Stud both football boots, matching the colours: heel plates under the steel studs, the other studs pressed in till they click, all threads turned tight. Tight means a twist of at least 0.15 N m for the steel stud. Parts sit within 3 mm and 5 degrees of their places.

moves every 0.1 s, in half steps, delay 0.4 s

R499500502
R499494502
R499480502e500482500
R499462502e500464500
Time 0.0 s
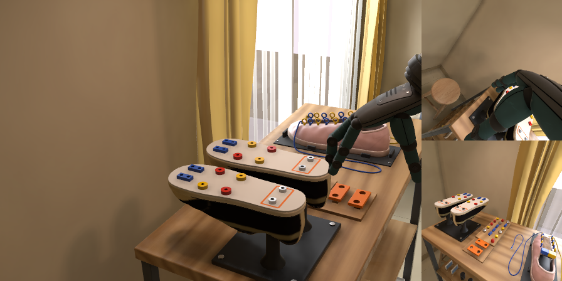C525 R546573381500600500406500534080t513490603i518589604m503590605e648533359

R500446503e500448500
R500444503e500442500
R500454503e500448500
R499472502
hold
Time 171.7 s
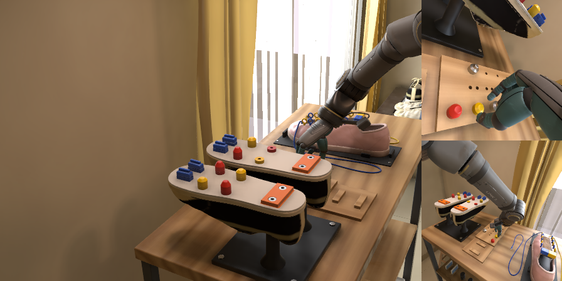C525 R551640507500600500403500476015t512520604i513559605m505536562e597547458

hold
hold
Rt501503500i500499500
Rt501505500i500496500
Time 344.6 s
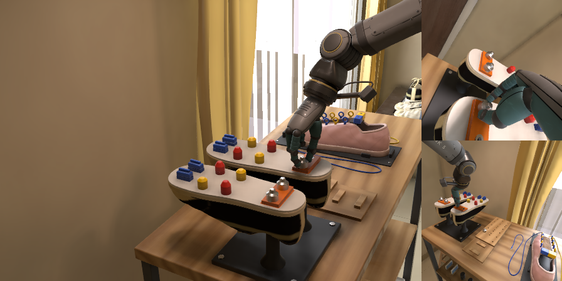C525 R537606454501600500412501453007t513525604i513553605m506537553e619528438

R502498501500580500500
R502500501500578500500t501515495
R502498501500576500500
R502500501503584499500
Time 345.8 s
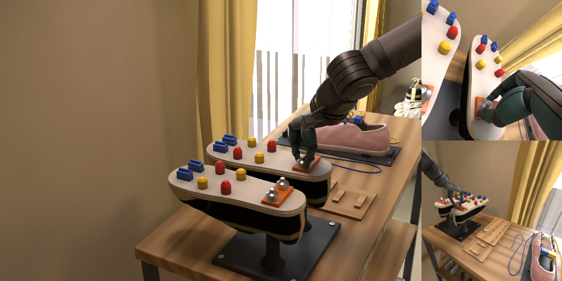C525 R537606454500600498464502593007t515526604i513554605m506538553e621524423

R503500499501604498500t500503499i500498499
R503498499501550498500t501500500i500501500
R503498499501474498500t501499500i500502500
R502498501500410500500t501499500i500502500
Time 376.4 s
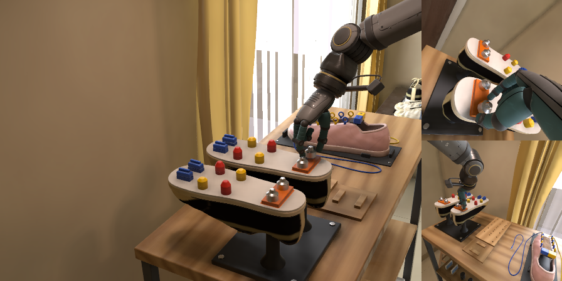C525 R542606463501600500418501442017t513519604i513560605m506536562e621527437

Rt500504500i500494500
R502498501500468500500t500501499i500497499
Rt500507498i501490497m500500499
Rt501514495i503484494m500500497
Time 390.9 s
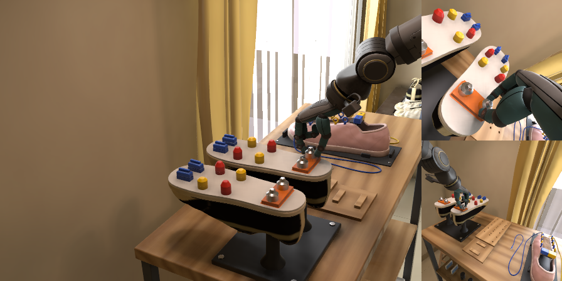C525 R542606463500600498420501560006t513527604i512555606m506538553e630523424

R503498504505652498500
R503498504504652497500i504479492
R504498502501652498500
R504498502501642498500t500513496i502486495
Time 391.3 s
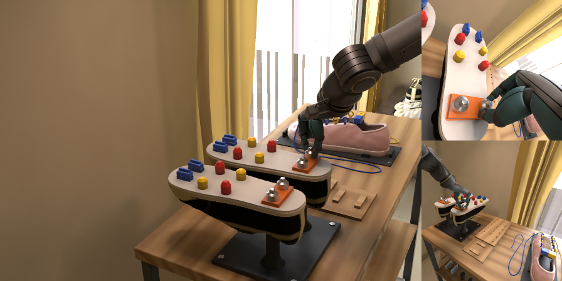C525 R542606463500600498472502596007t514527604i512555605m506538553e623524425

R502498501501608498500t500504499i499496499
R502498501501558498500t501500500i498501500
R503498499500482500500t501500500i499502500
R502498501500418500500t501499500i500503500
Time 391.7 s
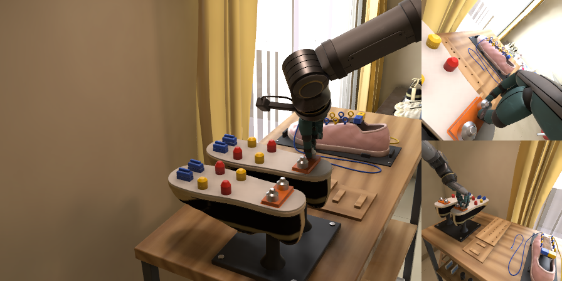C525 R542606463500600500551501586007t513525604i515553605m506537553e607531428

R502498501500372500500t501499500i500503500
R502498501500352500500t500495500i500505500m500500502
R502498501500346500500i500503500m500500505
R503500499500346500500t499497500m500498506
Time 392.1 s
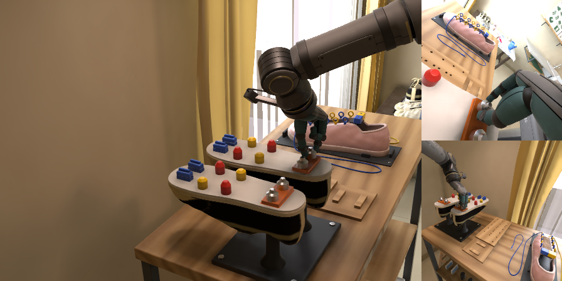C525 R542606463500600500573500569010t513523605i512555605m506537553e598537431

R503500499500350500500m500499506
R501500498500356500500m500500505
R500498500499376502500
R499496502501398503500
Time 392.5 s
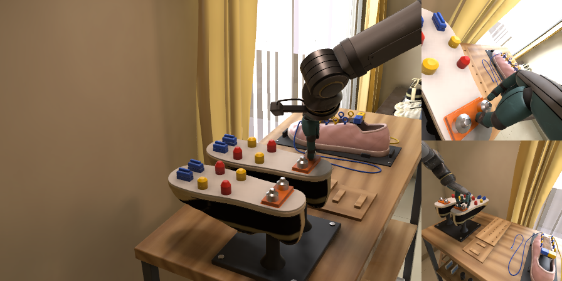C525 R542606464500600500504500600016t514519605i512559605m506537556e612528427

R498496504501414503500m499500501
R500498504502422501500
R500498504502424501500
R500498504502424501500m500500501
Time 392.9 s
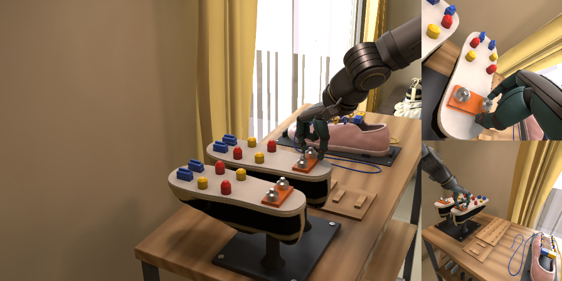C525 R543606463501600499435502576017t513519605i513560605m506537561e627523424

R498498504501422503500
R496498503499420502500
R497498501499402502500
R496498500499380502500
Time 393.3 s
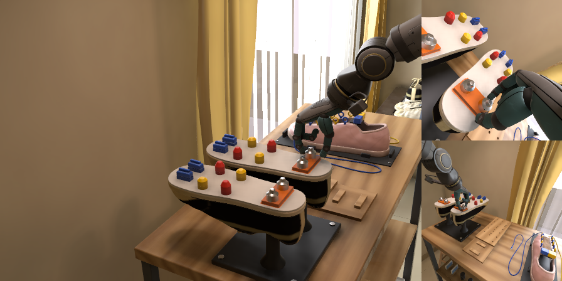C525 R543606463501600500409501542017t513518605i513560605m505536562e630523424

R497498501499360502500
R497498501499350502500
R499500502499346502500e432556598
R502500501499346502500t500503500i500498500
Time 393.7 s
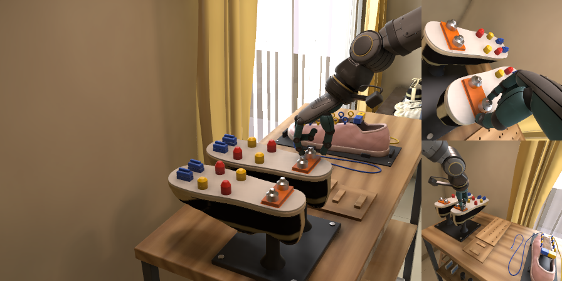C525 R543606463501600500400501498017t513518605i513560605m505536562e628523428

R503500504498346499500t500506500i500494500
R503500504498350499500
R501500503498384499500t499506500i500494500
Rt499505500i500498500
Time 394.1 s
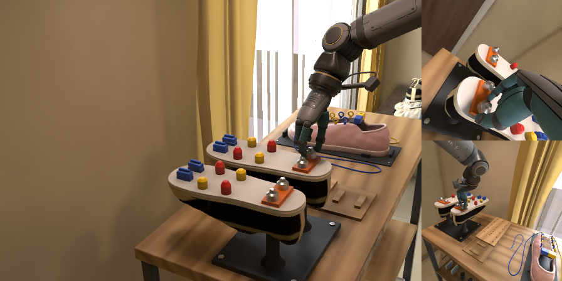C525 R542606463500600501432501427017t513519605i513560605m505536562e618529440

Rt500503499i501496499
R503500499500492500500t500509497i502489497m500500498
Rt501516494i503482493m500500497
Rt501519493i503480492
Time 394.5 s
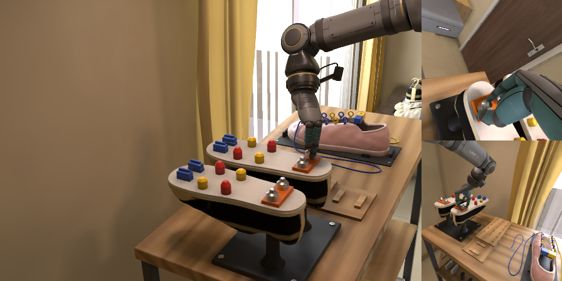C525 R542606463500600500501500400009t513524605i512555606m505536562e606541452

R502498501m500500497
Ri503481493m500500497
hold
Rm500500497
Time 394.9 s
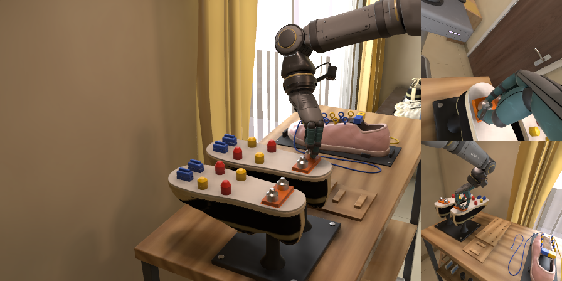C525 R542606463500600500508500400007t513525604i513553605m505537560e604543453

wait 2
R502496501500514500500m500500498
R502496501500532500500
R502498501500558500500
R502498501500580500500t502518494m500501498
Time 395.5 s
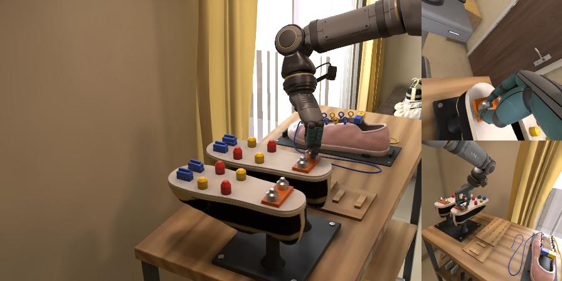C525 R543606463500600500508500400007t513526604i513553605m505537556e604543453

R499498502500608500500
R499498502500628500500
R501496503500644500500
R501498503500650500500
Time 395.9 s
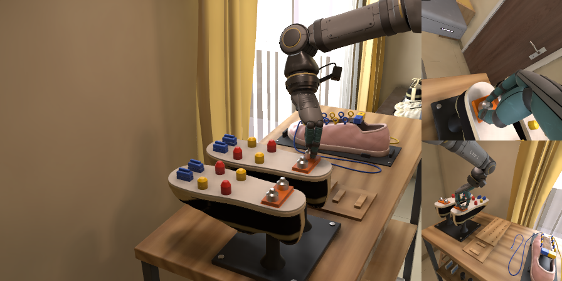C525 R543606463500600500495500400007t512526604i513553605m505537554e607541452

R503498504500652500500
R503498504502648501500
R503498504502630501500
R503498506502608501500
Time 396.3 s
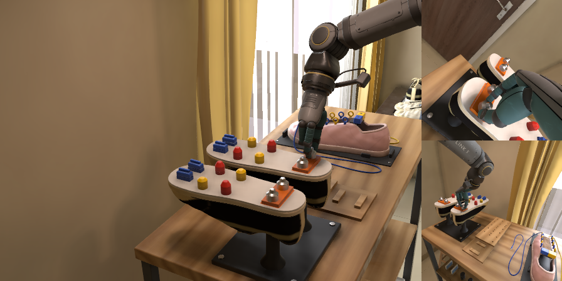C525 R542606463500600500437500422007t513525604i513553605m505538553e617531444

R503498506502592501500
R503498504502582501500
R503498504502578501500
R501498503499576502500
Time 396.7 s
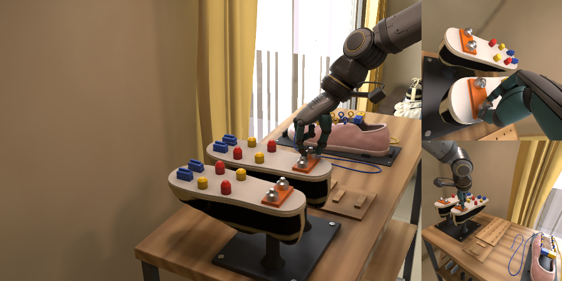C525 R542606463501600500400501491007t513526604i513554605m505538553e626524430

R501498503500574500500
R501498503500580500500
R503498504503598499500
R503498504503618499500
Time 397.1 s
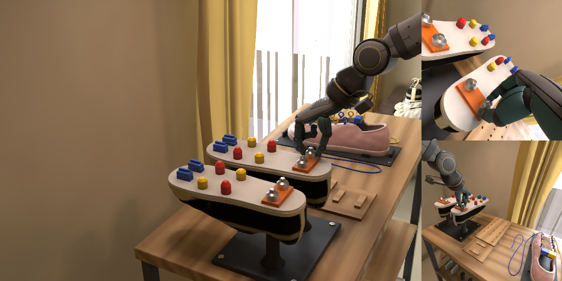C525 R543606463501600500408501538007t514527604i512555606m505538553e630523425

R502498505505636498500
R502496505505646498500
R502498505504650497500
R503498504504652497500
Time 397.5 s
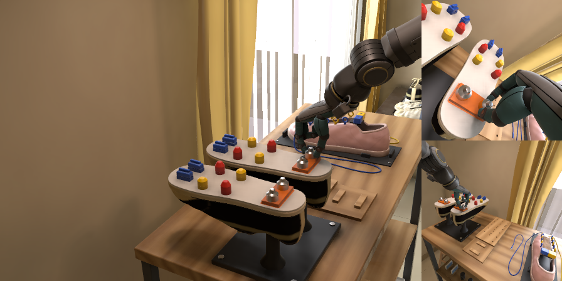C525 R542606463500600498432502573007t514527604i512555606m505538553e628523424

R504498502503652499500
R504498502501646498500t500514495i503486495
R504498502501612498500t500505499i501495499
R504498502501564498500t501500500i500501500
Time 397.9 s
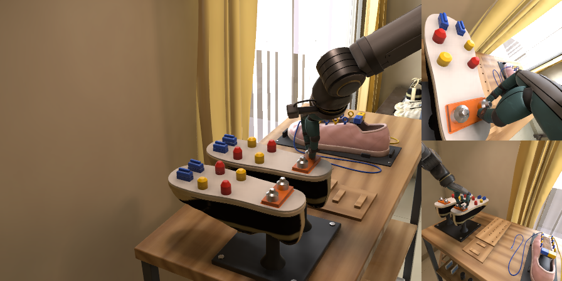C525 R542606463500600499500501600007t514526605i513554605m505538553e616527427

R503498499501488498500t501500500i499502500
R502498501500422500500t500499500i499503500
R502498501500376500500t500499500i499503500
R502498501500354500500t500496500i500505500m500500501
